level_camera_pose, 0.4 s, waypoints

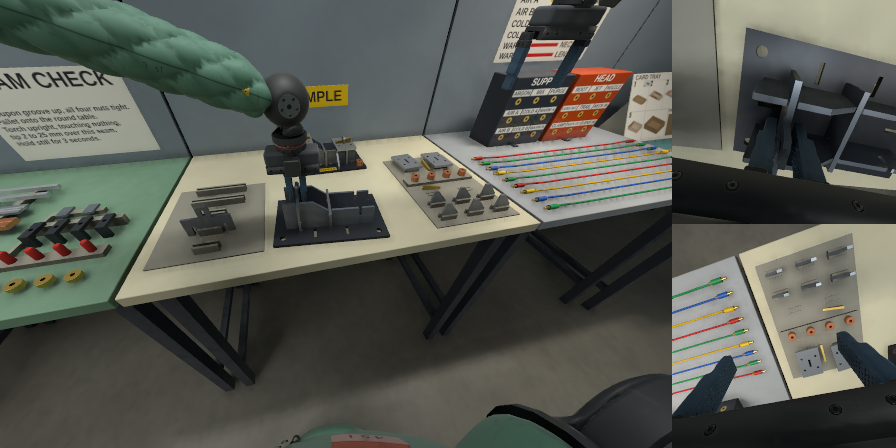R 434 100 574, 0 100 0, -99 0 -15, 110. L -93 314 450, 0 100 0, 99 0 12, 17. Camera 389, 0 67 74, 100 0 0
R608525394500600500401500485110 L477579363500600500599500512017

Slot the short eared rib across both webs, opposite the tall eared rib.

L475563362500600499600500508017
